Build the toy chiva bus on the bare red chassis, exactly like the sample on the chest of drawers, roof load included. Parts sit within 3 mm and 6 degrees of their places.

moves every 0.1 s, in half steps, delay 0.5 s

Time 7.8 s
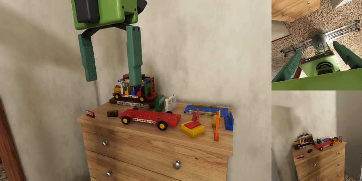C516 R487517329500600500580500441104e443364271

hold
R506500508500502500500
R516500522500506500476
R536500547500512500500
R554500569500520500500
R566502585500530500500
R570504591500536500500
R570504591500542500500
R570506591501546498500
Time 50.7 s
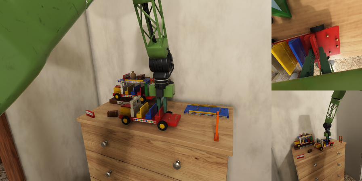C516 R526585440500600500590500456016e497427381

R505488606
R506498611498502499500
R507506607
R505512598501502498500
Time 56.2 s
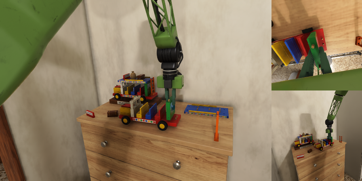C516 R535575435500600500590500456017e500420374

R500500500
hold
hold
hold
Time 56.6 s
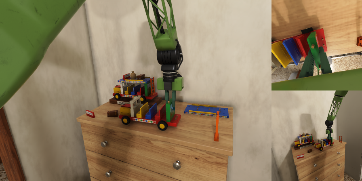C516 R535577435500600500590500456017e501422374

hold
hold
R500500500500500500510
hold
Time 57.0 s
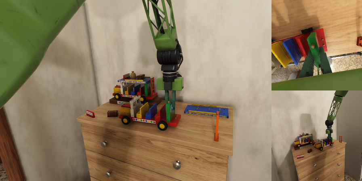C516 R535577435500600500590500456017e501422374

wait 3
R500490500
R500474500
R502446499500492500500
R506420495500482500533
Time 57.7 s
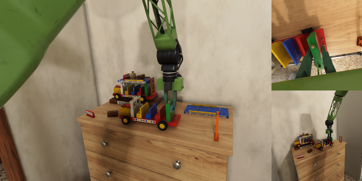C516 R535577435500600500590500456027e501422374

R520416483500468500500
R535434467499454502500
R551462457498444501500
R556484452498440499500
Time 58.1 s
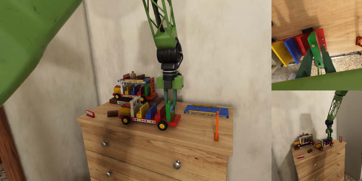C516 R535574435500600500590500456027e500420373

R555498452500438500500
R555504452500438500500
R555506452500438500500
R552508453500436500500
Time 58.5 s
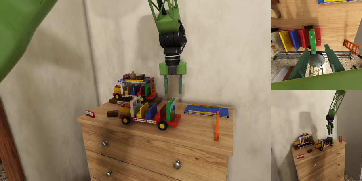C516 R539558432500600500598500478056e498411364

R555510452500436500500
R555514450500438500500
R555520452500444500500
R551528457500450500500
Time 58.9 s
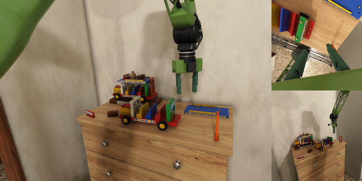C516 R551556421500600500597500525060e505409357

R540534464498460499500
R529536473498470499500
R517532484501480498500
R509524492501490498500
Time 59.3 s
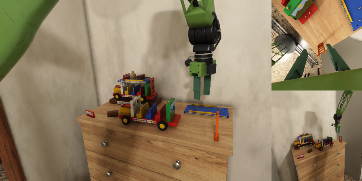C516 R563559410499600500574500567060e513410351

R501512498500496500500
hold
hold
hold
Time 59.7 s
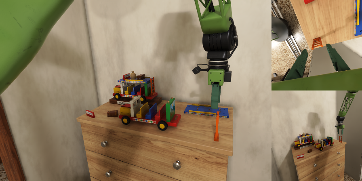C516 R572565402499600499549501587060e521413349

R502518501
R502536501
R502550501
R501554498501500498500
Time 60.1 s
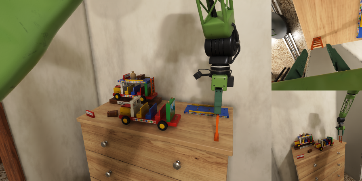C516 R573569401500600500545501589060e523415350

R500544500
R500528500
hold
R500502500
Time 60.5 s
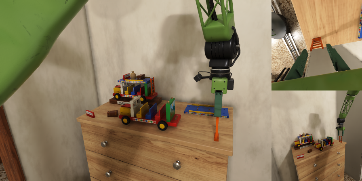C516 R574573401500600500545501589060e525418351

R500500500500498500470
hold
hold
hold
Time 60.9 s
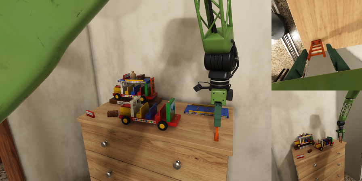C516 R574582401500600500545500589060e528423355

hold
hold
R500498500
R498486501
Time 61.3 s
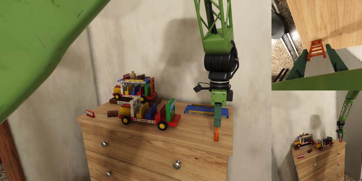C516 R574582401500600500544500590051e528423355

R494468505
R480446517
R465436533
R444442552
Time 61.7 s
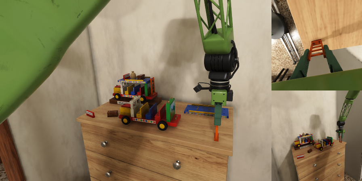C516 R574582401500600500544500590043e528423355

R432456565
R423472573
R423482575
R429492568
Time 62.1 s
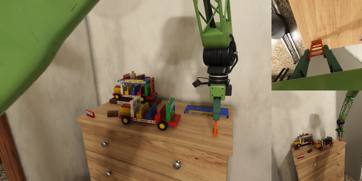C516 R572576403501600500544500590043e524419354

R436500560
R450510547
R464518535502498501500
R479520521
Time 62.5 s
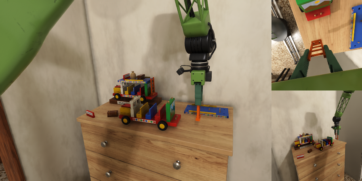C516 R558565416501600500544500590043e512414358

R491516508
R498510501
hold
R500500500
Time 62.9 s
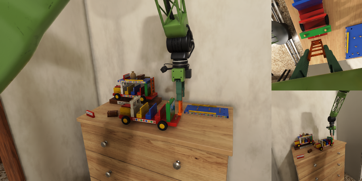C516 R544565429501600499544500590043e503415366

hold
hold
R500504500500502500500
R500506500
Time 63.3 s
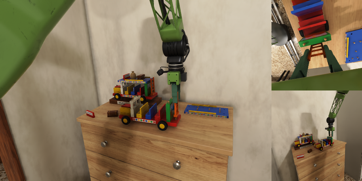C516 R541569432500600500543500590043e502417369

R499508502
R500510500
R500510500
R500510500
R500508500
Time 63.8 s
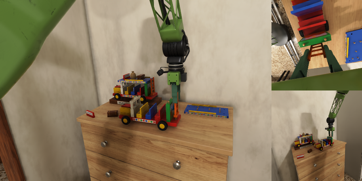C516 R541569432500600500544499590043e502417369

R500510500
R500510500
R500510500
R500512500
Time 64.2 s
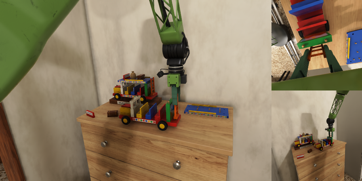C516 R541571432500600500544500590043e503418370

R500500500
hold
hold
hold
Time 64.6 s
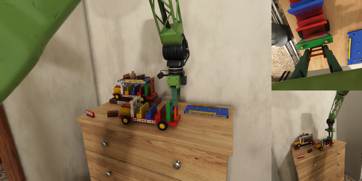C516 R541573432500600500544500590043e503419370

hold
hold
R500502500500500500510
hold
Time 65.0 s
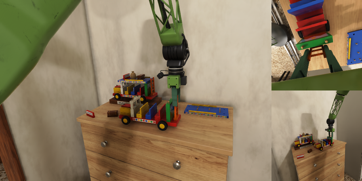C516 R541572432500600500544500590043e503419370

hold
hold
R500496500
R499482502
R499462502
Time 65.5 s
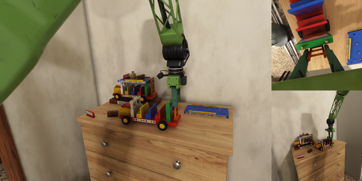C516 R541573432500600500544500590052e503419370

R502438501
R506424502500500500461
R529434515
R559456533
R588486548
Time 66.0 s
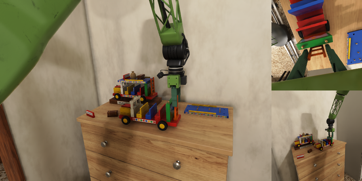C516 R541571432500600500544500590053e503418370

R602508555
R606530558
R602550555500502500500
R590570549
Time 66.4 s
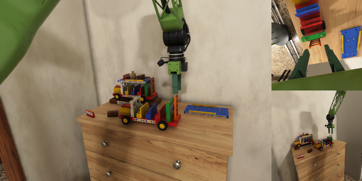C516 R544556434501600501544499590042e500412364

R574590539
R554602529
R536604519
R519588512
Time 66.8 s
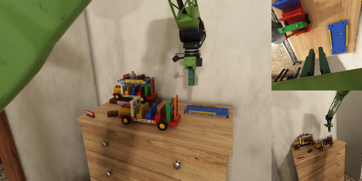C516 R565557445500600500544500590014e512424369

R509568505
R504550501
R502538501500500500500
R500524500
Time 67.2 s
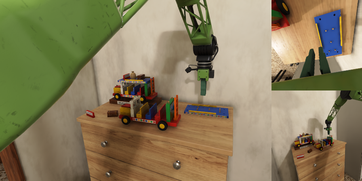C516 R581575454500600500545501589014e525444379

hold
R500500500
hold
hold
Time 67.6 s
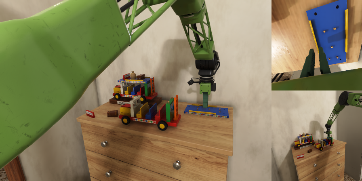C516 R584591455500600500545500589014e529455383

hold
R500512500
R500526500
R500528500
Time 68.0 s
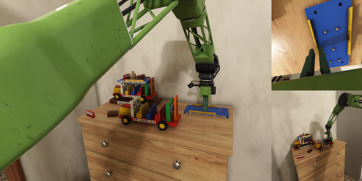C516 R584593455500600500545500589014e530457384

R500518500501500498486
R500508500
R500504500
hold
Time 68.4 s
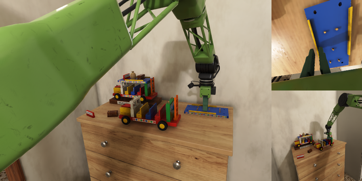C516 R584594455500600500545500589014e530458384

R500498500500502500500
R500480500500510500500
R498458499500522500500
R496438501500534500500
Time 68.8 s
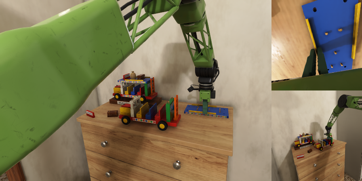C516 R584599455501600500545500589005e531460386

R494428500502542501500
R489426501502552501500
R485422500500562500500
R480430502500566500500
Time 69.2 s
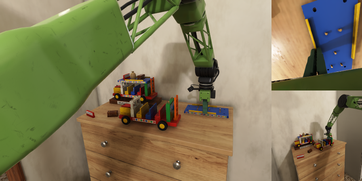C516 R584598455500600500548500588004e530459385

R477436501500566500500
R473442500500566500500
R468444501500566500500
R464452501500566500500
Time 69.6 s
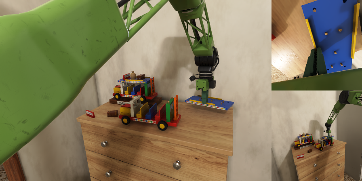C516 R583583455500600500573500568004e527450381

R462456501500568500500
R458462502500568500500
R451468502501566498500
R448476501501566498500
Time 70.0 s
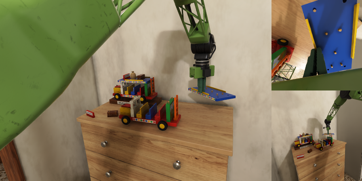C516 R578568456500600500597500523004e521440378

R448480501500568500500
R445488502500568500500
R443492501500568500500
R439494500500566500500
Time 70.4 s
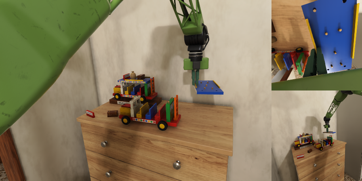C516 R569559456500600500596500471004e514432376

R439496500500566500500
R437498501500568500500
R432498502500566500500
R429498501500566500500
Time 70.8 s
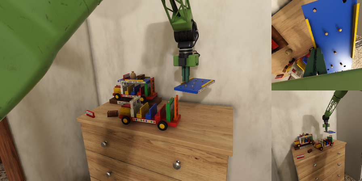C516 R557555456501600500569500427004e507426375

R427502500499564502500
R424508502499558502500
R426514502500552500500
R446528500498538499500
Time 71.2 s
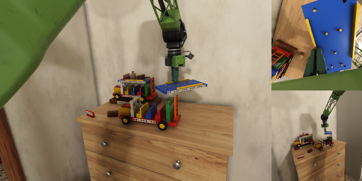C516 R544554456501600500523500403004e499421375

R466538500498524501500
R487536500499512502500
R498522499
R501508498
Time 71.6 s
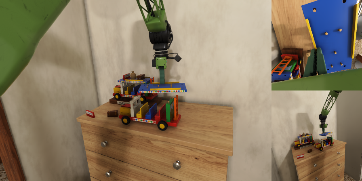C516 R527555457500600500475500403004e490418376

R500504500
hold
hold
hold
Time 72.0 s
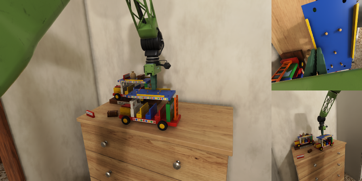C516 R519562457500600500456500410004e486420380

R500502500495500503500
R501506498494500505500
R500508500
R500508500
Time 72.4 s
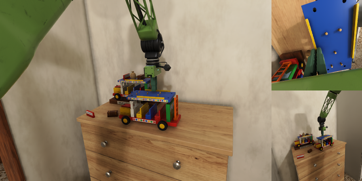C516 R519564457500600500456500410004e487420380

R500508500
R502510501
R500508500
R498506499
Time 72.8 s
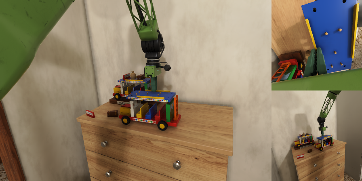C516 R519565457498600498456497410004e487422381

R500508500
R501510498
hold
R500500500
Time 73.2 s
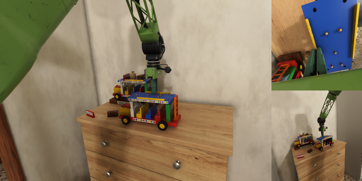C516 R519567457498600498456497410004e488423382

hold
hold
hold
hold
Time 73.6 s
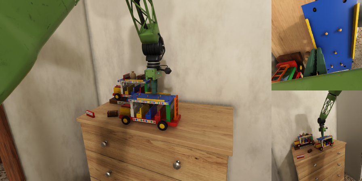C516 R519568457498600498456497410004e488423382

hold
R498500499500500500510
R498500499498500499508
hold
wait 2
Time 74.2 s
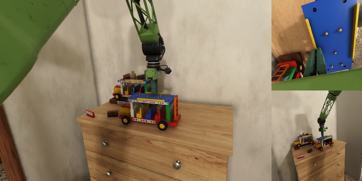C516 R519568457498600498456497410004e488423382

R500492500502498501500
R498478499502494501500
R492460491500482500500
R484446485501470498530
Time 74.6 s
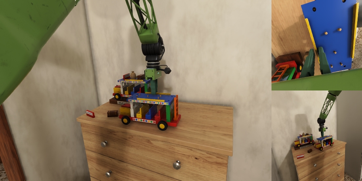C516 R519568457498600497456497410014e488423383

R472456475502464499500
R461478465502464499500
R461502465502468501500
R469516472500476500500
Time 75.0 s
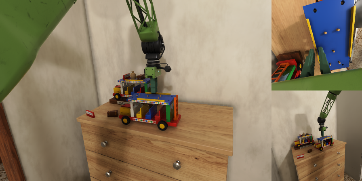C516 R519564457498600498459497409014e487422381

R482520482500486500500
R492518493500492500500
R497510497
hold
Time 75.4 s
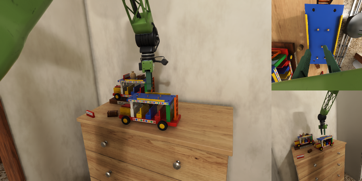C516 R512557451500600499485499401044e482413375

R500502500
hold
hold
B500504500
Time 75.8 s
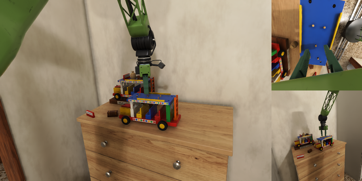C516 R508561447500600500495500400044e480412374

B500514500
B500527501
B500538501
B500547501
B500554501
